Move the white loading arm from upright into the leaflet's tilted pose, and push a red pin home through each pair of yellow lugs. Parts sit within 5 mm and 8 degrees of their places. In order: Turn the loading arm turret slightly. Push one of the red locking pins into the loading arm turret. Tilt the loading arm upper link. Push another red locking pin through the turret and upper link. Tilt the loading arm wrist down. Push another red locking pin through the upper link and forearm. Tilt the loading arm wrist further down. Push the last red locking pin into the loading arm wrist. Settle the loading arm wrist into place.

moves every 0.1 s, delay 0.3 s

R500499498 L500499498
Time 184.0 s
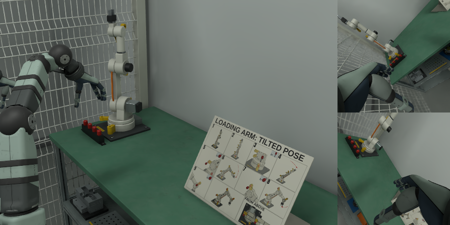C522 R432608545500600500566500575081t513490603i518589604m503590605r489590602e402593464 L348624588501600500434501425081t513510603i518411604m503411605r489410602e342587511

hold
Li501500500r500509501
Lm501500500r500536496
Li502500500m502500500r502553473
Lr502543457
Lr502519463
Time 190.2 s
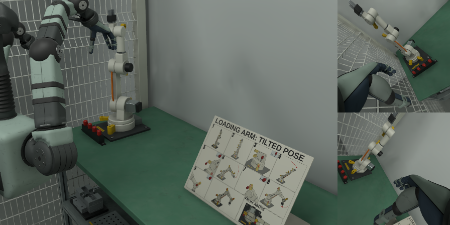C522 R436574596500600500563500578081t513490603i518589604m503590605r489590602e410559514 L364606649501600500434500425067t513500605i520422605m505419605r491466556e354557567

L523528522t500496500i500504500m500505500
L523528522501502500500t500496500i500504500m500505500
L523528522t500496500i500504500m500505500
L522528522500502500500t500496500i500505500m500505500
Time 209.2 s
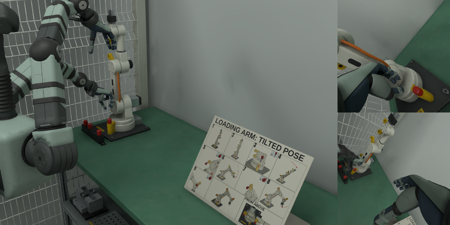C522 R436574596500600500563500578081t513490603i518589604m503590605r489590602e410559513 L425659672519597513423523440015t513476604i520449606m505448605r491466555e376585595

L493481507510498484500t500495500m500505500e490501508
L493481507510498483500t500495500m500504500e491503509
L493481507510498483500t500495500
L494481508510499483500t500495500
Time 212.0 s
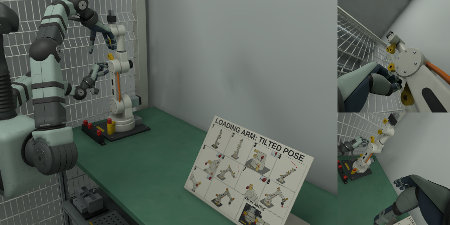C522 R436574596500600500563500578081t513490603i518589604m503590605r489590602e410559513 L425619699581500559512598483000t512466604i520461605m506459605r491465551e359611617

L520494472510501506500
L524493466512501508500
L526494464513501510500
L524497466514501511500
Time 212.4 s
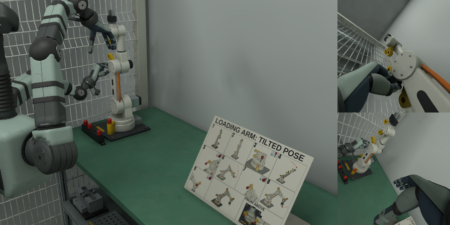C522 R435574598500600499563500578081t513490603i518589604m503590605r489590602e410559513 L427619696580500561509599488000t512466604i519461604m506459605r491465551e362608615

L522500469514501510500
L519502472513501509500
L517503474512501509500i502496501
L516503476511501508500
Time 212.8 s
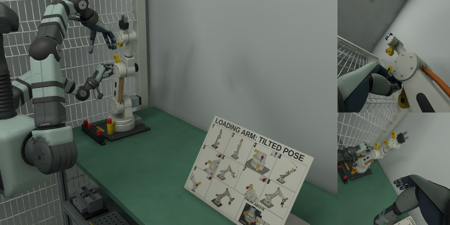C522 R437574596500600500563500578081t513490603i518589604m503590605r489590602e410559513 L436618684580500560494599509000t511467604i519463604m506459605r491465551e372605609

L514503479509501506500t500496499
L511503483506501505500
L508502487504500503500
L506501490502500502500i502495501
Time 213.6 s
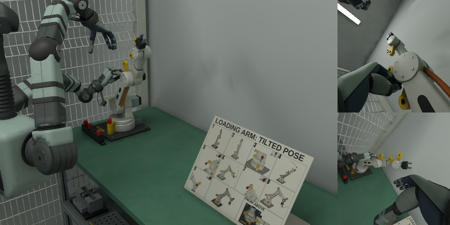C522 R436574596500600500563500578081t513490603i518589604m503590605r489590602e410559513 L444620674580500560478593530000t511467604i519463604m506459605r491465551e380606604

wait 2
L501499496
L498497498
L491497496
L484497493
L479501489499499501500t500497499
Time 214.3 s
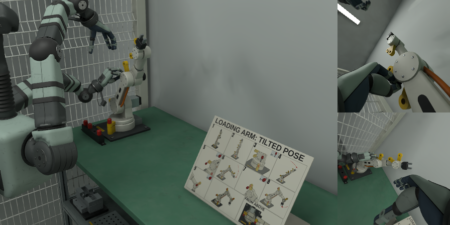C522 R436574596500600500563500578081t513490603i518589604m503590605r489590602e410559513 L443620674580500559478593529000t511467604i520461604m506459605r491465551e380606604

L477503488497498502500e519502483
L479506491492495503500t500503500i502493501m500496500r500500501e517495482
L482510494488493504500t499513501i502483502m500488501r500501503e507486486
L484513498486491505500t499519501i501478501m501480501r500501504
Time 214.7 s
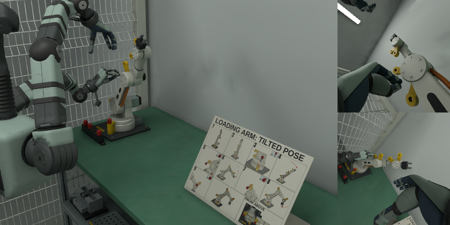C522 R436574596500600500563500578081t513490603i518589604m503590605r489590602e410559513 L437620671580502560477593528000t512466603i520461605m506459605r491465551e383606601

L484515501485491505500t500516500i500482500m500483500
L484516502484491505500i499489499r500500502
L485516502483491506500t501503500m499496500
L486515501483491507500t501500500i499499499
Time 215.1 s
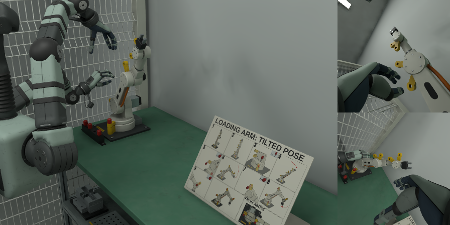C522 R437574596500600500563500578081t513490603i518589604m503590605r489590602e410559513 L428626671571520568468595505029t511483604i522441606m506441605r491466555e385598595

L486515501484491506500
L486515501484490506500
L486515502483490506500t501499500
L485515502483490506500
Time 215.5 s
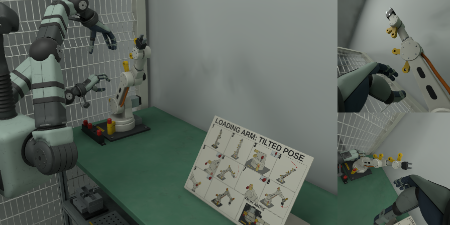C522 R436574596500600500563500578081t513490603i518589604m503590605r489590602e410559513 L422634673559542569461590478035t512485604i520437605m505437605r491466555e372583596

L485515503484490507500
L485515503484490507500
L485515503484490506500
L485516503484490506500
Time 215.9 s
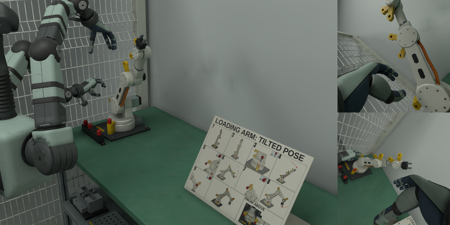C522 R436574596500600500563500578081t513490603i518589604m503590605r489590602e410559513 L416641674547561564459579455035t513484604i520437605m505437605r491466555e361576597

L485515504484490507500
L486515504484490507500
L486515504484490506500
L486516504484490506500
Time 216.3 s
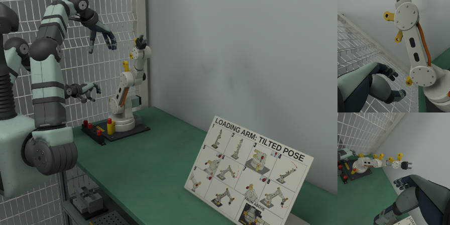C522 R436574596500600500563500578081t513490603i518589604m503590605r489590602e410559513 L410648676532578553461562432035t513484604i520437605m505437605r491466555e354573597

L486515504484490506500
L486515504484491506500
L486515504484491506500
L485516504485490506500
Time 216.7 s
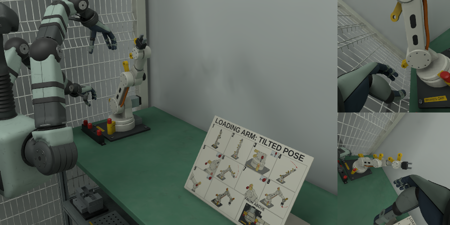C522 R436574596500600500563500578081t513490603i518589604m503590605r489590602e410559513 L403656678518592536467540414035t513484604i520437605m505437605r491466555e354573597

L486516504485490506500
L488518503486492505500
L490519502489493504500
L492522501493496503500
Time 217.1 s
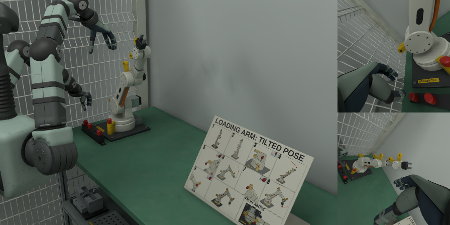C522 R436574596500600500563500578081t513490603i518589604m503590605r489590602e410559513 L396665680505599512479513403035t513484604i520437605m505437605r491466555e356578601

L495523499496498502500
L497519498
L499513497
L500507497
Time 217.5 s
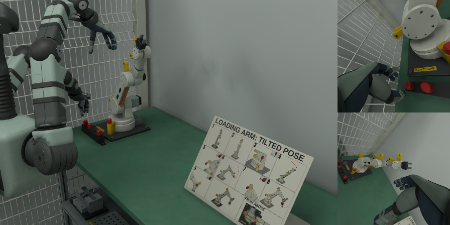C522 R436574596500600500563500578081t513490603i518589604m503590605r489590602e410559513 L392673680500600500485500401035t513484604i520437605m505437605r491466555e358582604

hold
hold
hold
hold
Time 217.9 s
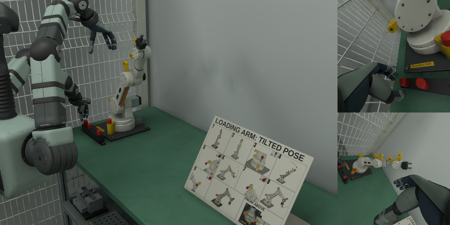C522 R436574596500600500563500578081t513490603i518589604m503590605r489590602e410559513 L392678680500600500486500401035t513484604i520437605m505437605r491466555e359586606

L501502499
L501505500
L501509500
L502510499t500499500i500502500m500502500
L502510499t500496500i500505500m500505500
L501506499m500505500
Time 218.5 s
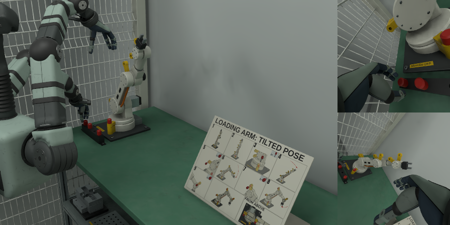C522 R436574596500600500563500578081t513490603i518589604m503590605r489590602e410559513 L392680680500600500485500401035t513484604i520437605m505437605r491466555e359587607

L500503499t500496500i500505500m500505500
Lt500497500i500505500m500505500
L500499498t500497500i500505500m500505500
Lt500497500i499500500m500505500
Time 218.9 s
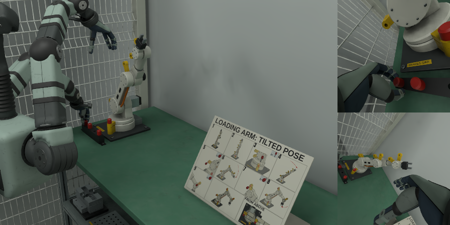C522 R436574596500600500563500578081t513490603i518589604m503590605r489590602e410559513 L393684680500600500485500401027t513481604i520441605m505442605r491466555e361590608

Lt500497500m500505500
Lt500497501m500499500
Lt500496500m500499499
Lt500496500
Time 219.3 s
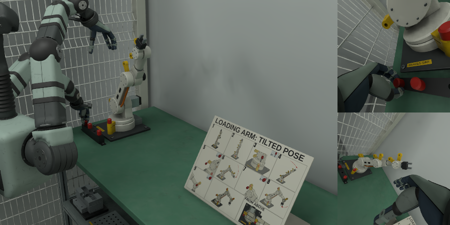C522 R436574596500600500563500578081t513490603i518589604m503590605r489590602e410559513 L393684681500600500486500401019t513477604i520444605m505447606r491466555e361590608

Lt500494500
Lt500496499i500503499m500503499
Lt500493498i500505499m500505499r500500498
L500494499t501491497i500507499m500507498
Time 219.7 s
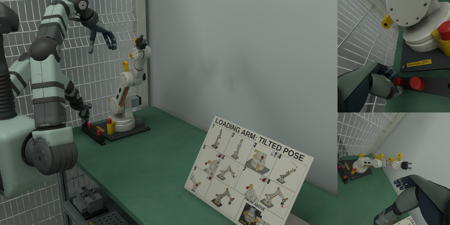C522 R436574596500600500563500578081t513490603i518589604m503590605r489590602e410559513 L393684680500600500485500401017t513474605i520443606m505445605r491466555e361590608

L500488499m500506498r500500497
L500481498t501489497m500506498
L500478498501500499500i499507498r500500498
L501478499501499497500r500500498
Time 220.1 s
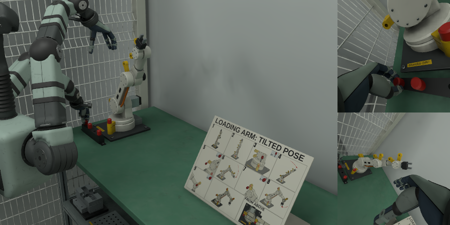C522 R436574596500600500563500578081t513490603i518589604m503590605r489590602e410559513 L393682681500600500485500401015t513473605i520444606m505448605r491466553e360589608

L501481500502498494500t501488496r500500498
L502487501503496490500r500500498
L502492501504495486500r500499498
L502495502505494483500i498507498m500506498r500499498
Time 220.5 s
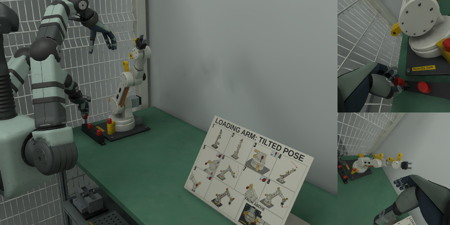C522 R436574596500600500563500578081t513490603i518589604m503590605r489590602e410559513 L393675681503600501486501401014t513473605i521445605m505448605r491466551e358585606

L503496502506494482500t501488496r500499498
L504497501506494483500
L504497501505493483500t502487496i499508498r500499499
L504497502505493482500
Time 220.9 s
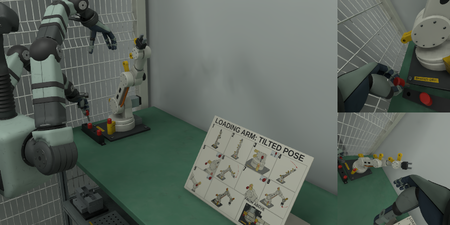C522 R436574596500600500563500578081t513490603i518589604m503590605r489590602e410559513 L395671682524597508495509401014t513473604i520444605m505448605r491465548e351582607

L503497502506494482500r500499499
L503498502506494482500t501486495
L504498502505494483500
L504498502505494483500
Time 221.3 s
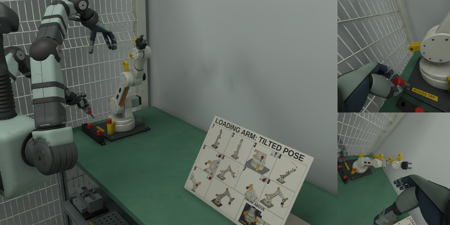C522 R436574596500600500563500578081t513490603i518589604m503590605r489590602e410559513 L397670684549585520510518402014t514473604i521444606m506448605r491464547e343585610

L505497502506494482500
L505498501506494482500
L504498501506494483500
L504498502505494483500
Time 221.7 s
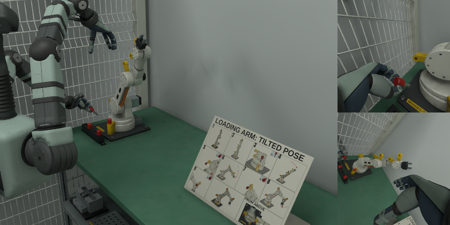C522 R436574596500600500563500578081t513490603i518589604m503590605r489590602e410559513 L399669686567567531524521405014t513473604i521444606m506448605r491464547e338590614

L505498502505494482500
L506497502506494482500
L505497502506493482500
L505498502505494482500
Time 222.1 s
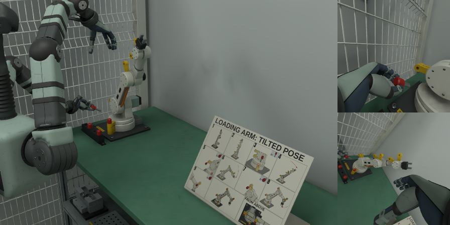C522 R436574596500600500563500578081t513490603i518589604m503590605r489590602e410559513 L401668687578546542538519409014t513473604i521444606m506448605r491464547e337597617

L505498502505494483500
L507498502506494483500
L507498502506494484500
L508498504504495487500
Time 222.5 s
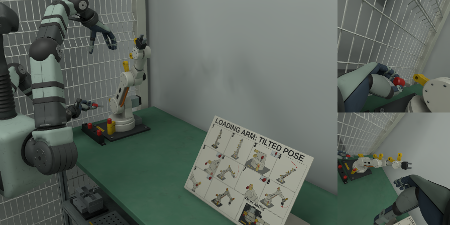C522 R436574596500600500563500578081t513490603i518589604m503590605r489590602e410559513 L403666689582524552549515414014t513473604i521444606m506448605r491464547e338603620

L509498505503497491500t502487496i498509497m499507497
L508499504
L506499503501499498500
L504498501
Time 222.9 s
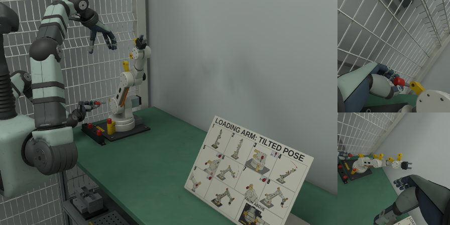C522 R436574596500600500563500578081t513490603i518589604m503590605r489590602e410559513 L406665691581503559559509419014t513473604i521444606m506448605r491464547e343612621

L502498500500500500500
hold
L500499498m500505498
hold
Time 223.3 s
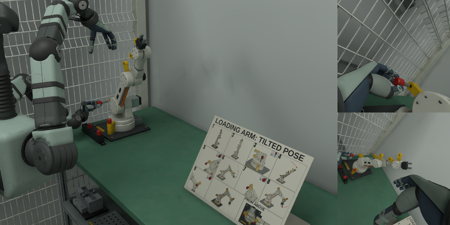C522 R436574596500600500563500578081t513490603i518589604m503590605r489590602e410559513 L408665693580500560560508420013t514473604i520444605m505449605r491464547e344615622

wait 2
L501499500
L502500501
L504500503501501499500
L505500504
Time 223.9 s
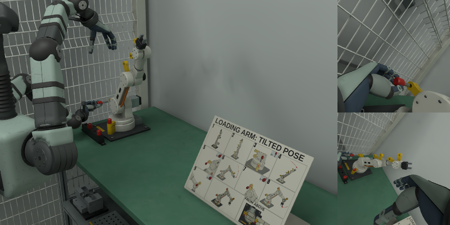C522 R436574596500600500563500578081t513490603i518589604m503590605r489590602e410559513 L408665693580500560560508420013t514473604i520444605m505449605r491464547e345616622

L505500503
L505500503
L506499503
L507499504t500487496
